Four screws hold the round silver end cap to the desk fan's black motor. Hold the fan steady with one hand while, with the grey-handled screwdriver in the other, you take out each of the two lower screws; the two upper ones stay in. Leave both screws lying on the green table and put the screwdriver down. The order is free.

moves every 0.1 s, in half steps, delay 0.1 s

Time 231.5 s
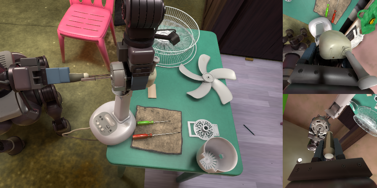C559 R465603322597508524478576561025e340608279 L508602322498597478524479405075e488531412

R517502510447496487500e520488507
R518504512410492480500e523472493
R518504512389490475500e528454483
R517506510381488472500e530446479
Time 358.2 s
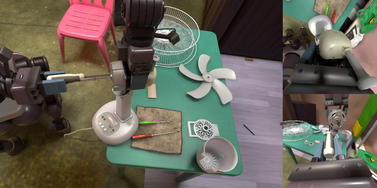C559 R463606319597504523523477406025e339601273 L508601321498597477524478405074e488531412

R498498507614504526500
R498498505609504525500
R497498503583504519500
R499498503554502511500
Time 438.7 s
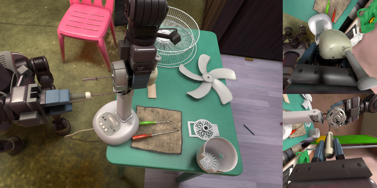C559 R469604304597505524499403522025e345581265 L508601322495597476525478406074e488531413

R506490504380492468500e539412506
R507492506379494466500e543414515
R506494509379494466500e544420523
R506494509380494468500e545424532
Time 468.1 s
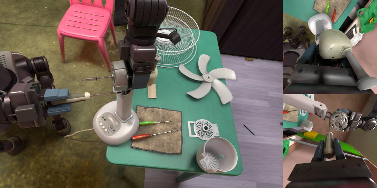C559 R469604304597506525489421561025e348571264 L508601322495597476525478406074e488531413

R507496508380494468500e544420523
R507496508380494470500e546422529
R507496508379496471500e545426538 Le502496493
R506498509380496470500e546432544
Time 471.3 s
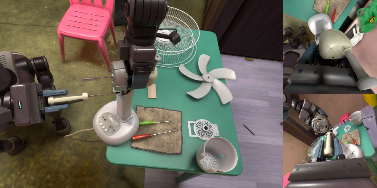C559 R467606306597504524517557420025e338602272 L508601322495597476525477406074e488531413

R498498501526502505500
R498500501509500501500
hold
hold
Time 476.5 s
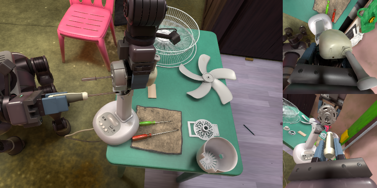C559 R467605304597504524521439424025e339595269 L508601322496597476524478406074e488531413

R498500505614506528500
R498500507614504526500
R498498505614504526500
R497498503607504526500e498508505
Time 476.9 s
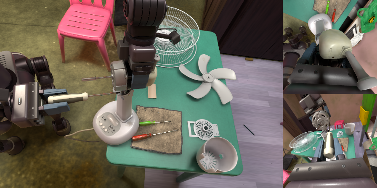C559 R467606305597504524523519405025e338600271 L508601322496597476524477406074e488531413

R497498503584504521500
R498496501555502513500
R500498500526502507500
hold
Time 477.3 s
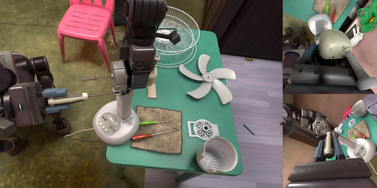C559 R467605306597504524513574434025e338602272 L508601322496597476524477406074e488531413

R498500501502500499500
R498498501
hold
hold
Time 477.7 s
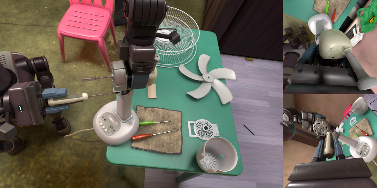C559 R467605306597504524512576437025e338602273 L508601322496597476524477406074e488531413

R503500503
R508500503
R510500504 L493496498
R509498505496500500500 L490496497498502507500
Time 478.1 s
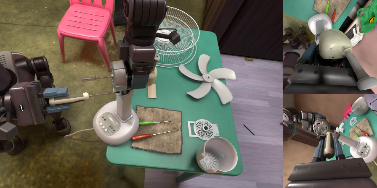C559 R468605306597504524513576437025e339602273 L508601322496597476524477406074e488531413

R508500503479500495500
R508500503455498490500
R509502501429496483500
R509500501409496478500
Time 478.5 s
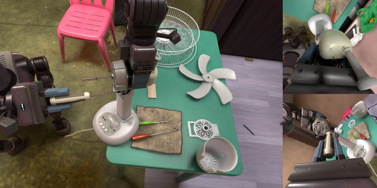C559 R468606306597504524516565426025e339602273 L508601322495597476525477406074e488531413

R508500499393496474500
R508498499383496471500
R509498496379494471500
R509496496379494471500
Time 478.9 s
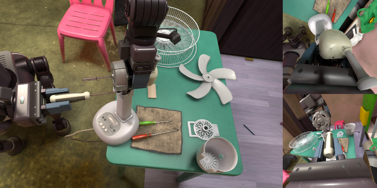C559 R468606306597504524524497403025e340599271 L508601322495597476525477406074e488531413

R508494499380494468500
R509492501380496468500e514472492
R509490501380496468500
R509488501380494468500
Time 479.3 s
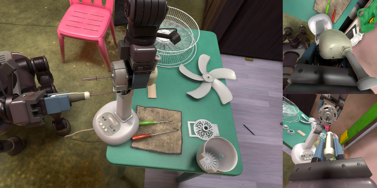C559 R468606304597504525518421441025e341594269 L508601322495597476525477406074e488531413

R508488503380494468500
R507488506380496468500e531418486
R507488506379494466500e537406490
R506488504379494466500e538408498
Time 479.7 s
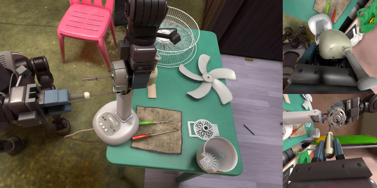C559 R469605304597505525499403522025e344580265 L508601322495597476525478406074e488531413

R506490504380494468500e540414508
R506492504380494468500e541418516
R507494506380494468500e542422524
R506494509380494468500e545426532
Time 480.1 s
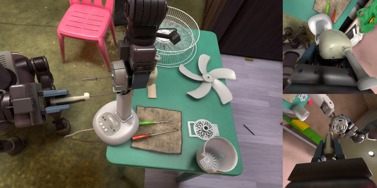C559 R468604305597506525480455587025e352561265 L508601322496597476525478406074e488531413

R506496510380494468500e546430540
R506498510382494469500e546438544
R506498510394494471500e542448546
R506498509411494477500
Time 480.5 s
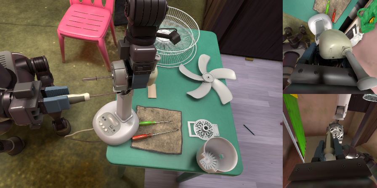C559 R468604306597505524476540589025e360547271 L508601322495597475525477406074e488531413

R500498504445496487500 L491496495500502504500
R491498499486498497500 L494496496
R491498495542498509500
R496498489587502519500e464542458
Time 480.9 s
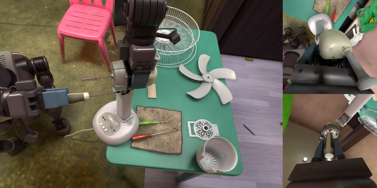C559 R467604307597505524480573565025e364541276 L508601322496597476525477406074e488531413

R497498488612504527500e461554457 L495496498500500504500
R499496492614506528500e461560462
R500498494614506528500e459568467 L497496499
R500500494616504527500
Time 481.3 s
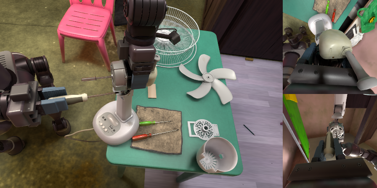C559 R467604305597505525475509596025e356551267 L508601322496597476524477406074e488531413

R498500494616504527500e461578479
R497502497616504527500
R500500500614506528500
R500504500615506530500
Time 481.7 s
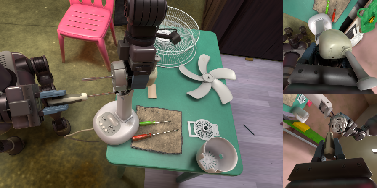C559 R467604304597504525484431571025e348567263 L508601322496597476524478406074e488531413

R501504502616504527500e471590514
R500506500616504527500
R500506500614506528500
R498506501614506528500
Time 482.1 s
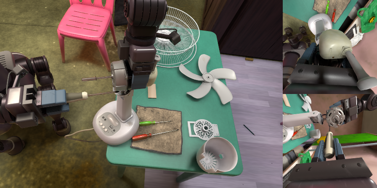C559 R467605304597504525505400496025e342586265 L508601322496597476524478406074e488531413

R497504503614506528500
R497504503614504528500
R498502505614504526500
R498502505614506526500
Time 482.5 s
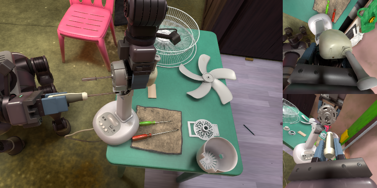C559 R467606304597504525522439424025e339595269 L508601322495597476524478406074e488531413

R498500507612506528500
R498500505612504528500
R498498505614504528500
R498498505609504525500
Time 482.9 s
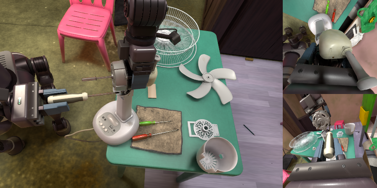C559 R467606305597504524523519404025e338600271 L508601322495597476524478406074e488531413

R497496503584504521500
R498496501555502513500
R500498500526502507500
R500500500
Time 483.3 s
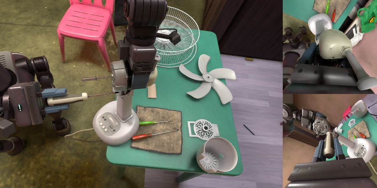C559 R467605306597504524513574434025e338602272 L508601322495597476524478406074e488531413

R498498501500500500500
hold
R500500500
R504500500
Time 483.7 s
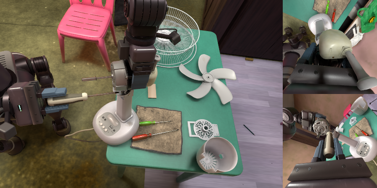C559 R467605306597504524512576437025e338602273 L508601322495597476524478406074e488531413

R510498503 L496496500
R510498504 L493496498
R510498504497500499500 L490496497498502507500
R509498505478500494500
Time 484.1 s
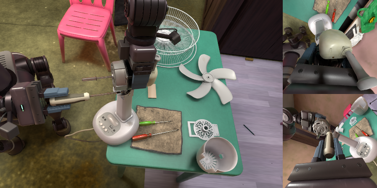C559 R468605306597505524512576436025e339602273 L508601322495597476525478406074e488531413

R508498503455498490500
R507500502431496482500
R508500499409496476500
R508500499392496472500
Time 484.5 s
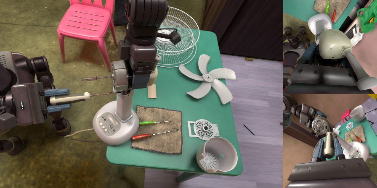C559 R468606306597505524518554418025e339601272 L508601322495597476525477406074e488531413

R508498499383494471500e513474490
R510496498380494470500
R510494498380494470500
R509492501380494470500
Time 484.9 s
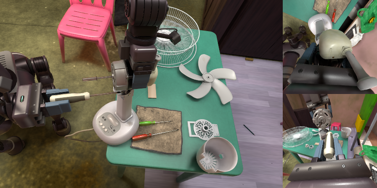C559 R468606305597504524524475406025e340597270 L508601322495597476525478406074e488531413

R509492501379494471500
R509492501378494469500
R508490503380494468500e520452490
R509490505380494468500
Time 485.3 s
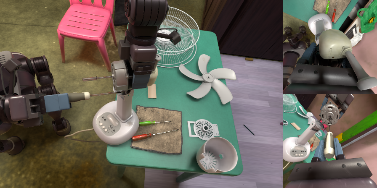C559 R469605304597505525514409460025e342590267 L509601322495597476525477406074e488531413

R507488506380494470500
R507488506380494468500e538408492
R506490504380494468500e541404501
R508492503380492468500e541410512
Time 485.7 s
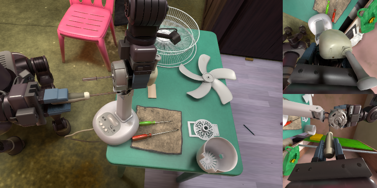C559 R468604304597505524494410542025e347573264 L508601322495597475525477406074e488531413

R506492504380494468500e542416520
R507494506378494469500e545420527
R507494508380494468500e546426535
R507496508380494468500e545432542
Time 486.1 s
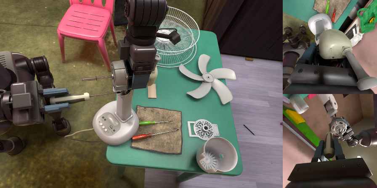C559 R468604305597505525477476594025e355555266 L508601322495597476525477406074e488531413

R506498510382496469500e545438549
R506498510393496474500e540450547
R507500508412496479500e534462542
R501500502447496487500e519476525 L490496496500502504500
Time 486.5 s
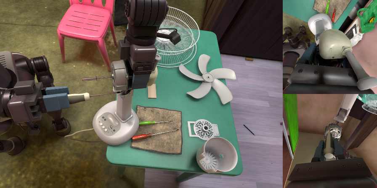C559 R468604306597505523478556580025e363542275 L508601322495597475525477406074e488531413

R493500498487498494500 L492496497
R491498495542500509500 L495496498500502504500
R494496491588504521500e466538458
R497496488610504527500e460550453
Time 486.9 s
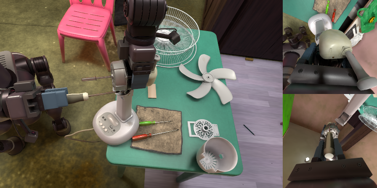C559 R467604306597505524479565573025e363541275 L508601322496597476525477406074e488531413

R499496492614504528500e460560458
R499498492616506527500e459568462 L497496499500500504500
R500498494616506527500e460572471
R499500496614506528500
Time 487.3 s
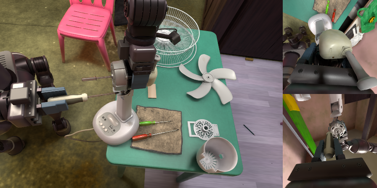C559 R467603304597505525476487596025e355553266 L508601322495597476524477406074e488531413

R499500498614506528500e461582483
R500504500616504527500e464588491 L496496500
R500504500616506527500
R499506498614506528500
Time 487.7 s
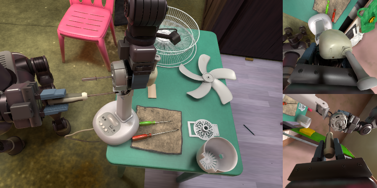C559 R467604304597505525490417555025e347569263 L508601322495597476524477406074e488531413

R498504501614506526500
R498506501615506525500
R499504503616506527500
R499504503614504528500
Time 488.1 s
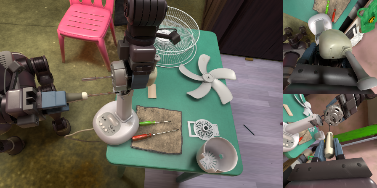C559 R467605304597504524510404475025e341588265 L508601322496597476524477406074e488531413

R498504505614504526500
R498504505614506526500
R498502505614506528500
R498500505612506528500
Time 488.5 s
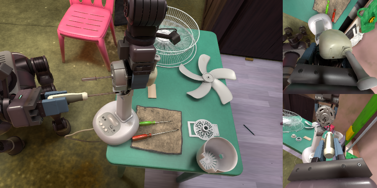C559 R467606304597503524523457413025e339597269 L508601322496597476525477406074e488531413

R498500505612504528500
R498498505614504526500e497512508
R498496505609506525500
R497496503585504520500
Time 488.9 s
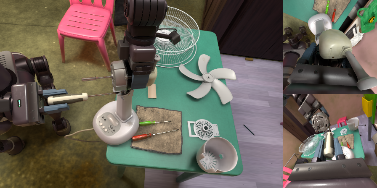C559 R467606305597504524520539410025e338600271 L508601322496597476525477406074e488531413

R498498501555502513500
R499498498526502507500
R500498500
hold
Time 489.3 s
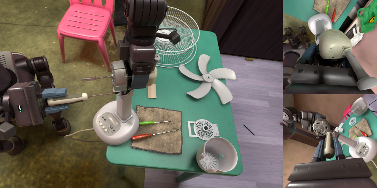C559 R467605306597505524512576436025e338601272 L508601322496597476525477406074e488531413

hold
R504500500
R508500503
R510498504 L493496498
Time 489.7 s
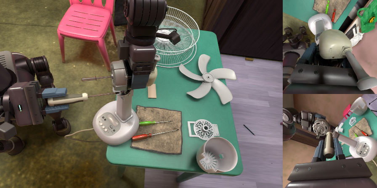C559 R467605306597505523512576436025e338601272 L508601322496597476525477406074e488531413

R509496505497500499500 L490496497500502506500
R509496505478498494500
R509498505456496487500 L488496496
R508500503430494481500
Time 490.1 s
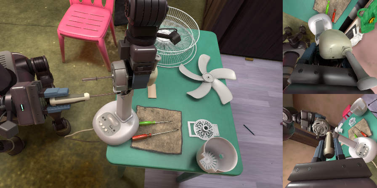C559 R468605306597505523512572432025e339601272 L508601322495597476525478406074e488531413

R508500503409494476500
R509498501393494474500
R509498501383494471500
R511496500379492471500
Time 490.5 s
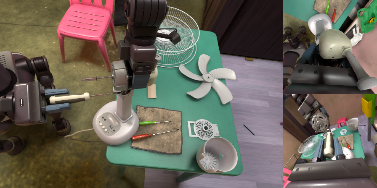C559 R468606305597504523522519404025e340599271 L508601322495597476525478406074e488531413

R509496501379492471500
R509494501379494471500
R509494501379494471500e517464489
R509492501379494471500e521452487
